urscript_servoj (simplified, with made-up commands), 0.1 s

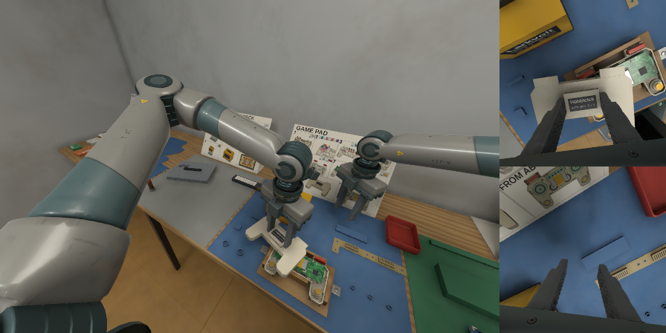R joints 107 27 -111 94 -76 76 -70, 636 -129 82, 0 0 -100, -74 -68 0, 49. L joints 111 24 -106 127 101 -74 70, 443 64 100, 0 1 -100, -47 -88 -1, 55. Torso joints 603. Base. Camera 138 33 545, 77 31 -56, 38 -93 0
right: servoj([1.8617, 0.4685, -1.9440, 1.6448, -1.3268, 1.3213, -1.2175])
right: rq_move(157)
left: servoj([1.9329, 0.4263, -1.8492, 2.2113, 1.7625, -1.2901, 1.2186])
left: rq_move(146)
set_torso([0.603])
set_base([0.000, 0.000, 0.0000])

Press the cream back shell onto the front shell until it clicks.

right: servoj([1.8609, 0.4688, -1.9443, 1.6456, -1.3279, 1.3198, -1.2169])
left: servoj([1.9308, 0.2757, -1.8510, 2.1471, 1.7746, -1.2378, 1.5484])
left: rq_move(153)
set_base([0.000, 0.000, -0.0002])
